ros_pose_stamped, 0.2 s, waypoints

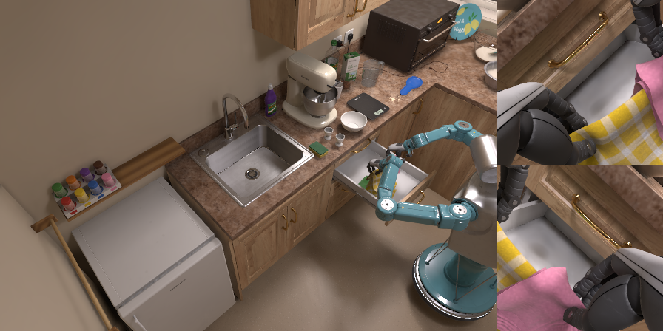R 632 -11 783, -5 7 -100, 99 10 -5, 4, tips 16 39 123, 22 58 125, 5 58 124. L 630 145 785, -5 -7 -100, -100 7 5, 2, tips 18 -42 123, 22 -58 125, 4 -60 124. Base. Camera 4 1466 2399, 54 -38 -75, -63 -78 -6
right_pose: {position: {x: 0.6323, y: -0.0112, z: 0.7829}, orientation: {x: -0.672, y: -0.739, z: -0.009, w: 0.045}}
right_gripper: {position: 0.0038}
right_thumb: {thumb_x: 0.0164, thumb_y: 0.0394, thumb_z: 0.1233}
right_index: {index_x: 0.0218, index_y: 0.0584, index_z: 0.1251}
right_middle: {middle_x: 0.0046, middle_y: 0.0581, middle_z: 0.1245}
left_pose: {position: {x: 0.6303, y: 0.1453, z: 0.7849}, orientation: {x: 0.681, y: -0.731, z: 0.008, w: 0.043}}
left_gripper: {position: 0.0021}
left_thumb: {thumb_x: 0.0175, thumb_y: -0.0417, thumb_z: 0.1227}
left_index: {index_x: 0.0220, index_y: -0.0579, index_z: 0.1251}
left_middle: {middle_x: 0.0036, middle_y: -0.0597, middle_z: 0.1241}
base: {forward: 0.0000, left: 0.0000, turn_left: 0.000}

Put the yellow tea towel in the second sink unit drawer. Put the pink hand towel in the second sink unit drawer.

right_pose: {position: {x: 0.6432, y: -0.0136, z: 0.7729}, orientation: {x: -0.671, y: -0.740, z: -0.012, w: 0.040}}
right_gripper: {position: 0.0000}
right_thumb: {thumb_x: 0.0177, thumb_y: 0.0580, thumb_z: 0.1155}
right_index: {index_x: 0.0202, index_y: 0.0450, index_z: 0.1198}
right_middle: {middle_x: 0.0047, middle_y: 0.0518, middle_z: 0.1216}
left_pose: {position: {x: 0.6412, y: 0.1429, z: 0.7749}, orientation: {x: 0.681, y: -0.731, z: 0.011, w: 0.040}}
left_gripper: {position: 0.0000}
left_thumb: {thumb_x: 0.0175, thumb_y: -0.0596, thumb_z: 0.1147}
left_index: {index_x: 0.0203, index_y: -0.0440, index_z: 0.1194}
left_middle: {middle_x: 0.0040, middle_y: -0.0548, middle_z: 0.1219}
base: {forward: -0.0002, left: -0.0004, turn_left: 0.000}
